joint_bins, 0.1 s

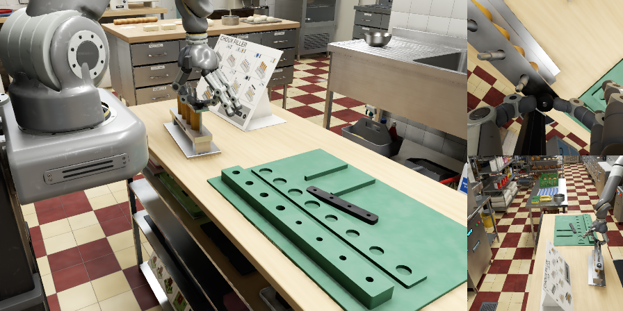R joints -32 36 13 105 -26 48 92, 463 358 1000, 1 -2 -100, 62 -78 2, 23, tips 0 -25 157, 30 105 171, 0 22 159, -30 105 171. Torso joints 869. Base. Camera -19 -650 1375, 46 78 -44, 86 -51 0

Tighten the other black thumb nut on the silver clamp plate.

128 128 127 128 129 128 131 13 128 128 128 128 128 128 128 128 128 128 127 128 128 128 128 128
